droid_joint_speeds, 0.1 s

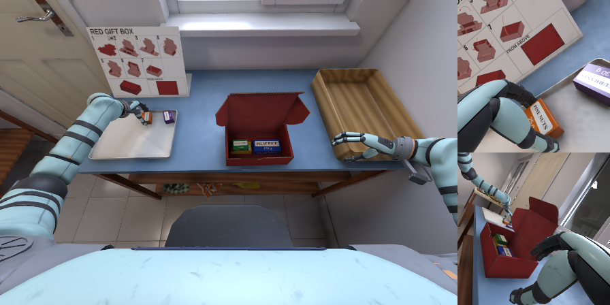R joints -12 57 18 104 147 -81 -36, 350 -362 905, 6 54 -84, 58 67 47, 59, tips 13 3 104, 18 75 105, 4 76 105. L joints 31 49 -19 78 63 -61 43, 587 380 788, 3 -17 -98, -99 -16 0, 59, tips 13 -2 105, 18 -73 105, 3 -74 106. Torso joints 237. Base. Head 0 56. Camera 129 0 1341, 44 0 -90, 0 -100 0

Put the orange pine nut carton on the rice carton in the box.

[0.00, 0.00, 0.00, 0.00, 0.00, 0.00, 0.00, 0.27, 0.000, 0.000, 0.000, 0.000, 0.000, 0.000, 0.000, 0.000, 0.000, 0.01, -0.02, -0.01, -0.01, -0.03, 0.00, 0.01, 0.34, 0.000, 0.000, 0.000, 0.000, 0.013, 0.000, 0.001, 0.014, 0.000, 0.000, 0.000, 0.000, 0.00, 0.00, 0.00]
